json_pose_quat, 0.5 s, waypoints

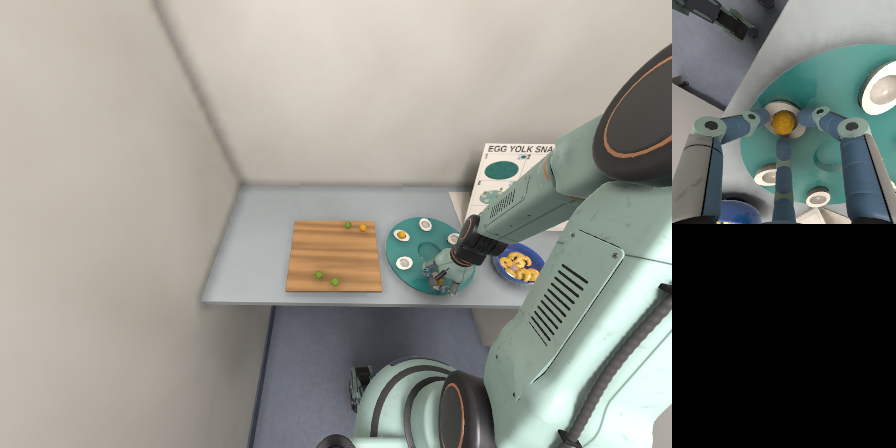R 303 -104 -11, 1 0 -100, 99 10 1, 34, tips 0 -26 146, 21 13 146, -21 12 145. Base. Head 0 54. Camera 42 210 642, 58 0 -81, 0 -100 0
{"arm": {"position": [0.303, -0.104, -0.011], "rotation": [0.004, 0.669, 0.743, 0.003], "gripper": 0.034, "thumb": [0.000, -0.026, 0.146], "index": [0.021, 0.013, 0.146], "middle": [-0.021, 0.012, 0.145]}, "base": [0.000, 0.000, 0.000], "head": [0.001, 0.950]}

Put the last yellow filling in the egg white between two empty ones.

{"arm": {"position": [0.338, -0.066, 0.034], "rotation": [0.004, 0.636, 0.772, 0.002], "gripper": 0.043, "thumb": [0.000, -0.030, 0.147], "index": [0.026, 0.015, 0.147], "middle": [-0.026, 0.015, 0.147]}, "head": [-0.002, 0.950]}
